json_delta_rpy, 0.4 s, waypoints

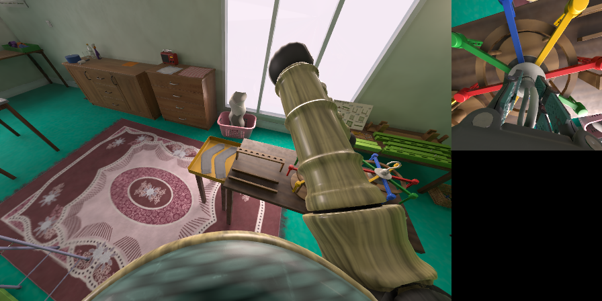R 564 -617 173, 1 -1 -100, 86 51 0, 26. Base. Head -8 46. Camera 130 -13 871, 69 -9 -72, -14 -99 0

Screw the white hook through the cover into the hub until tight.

{"arm": {"position": {"x": -1.5, "y": 2.9, "z": -0.2}, "rotation": {"roll": 0.4, "pitch": 0.3, "yaw": -0.4}, "grip": 0.59}, "head": {"pan": 0.1, "tilt": 0.0}}
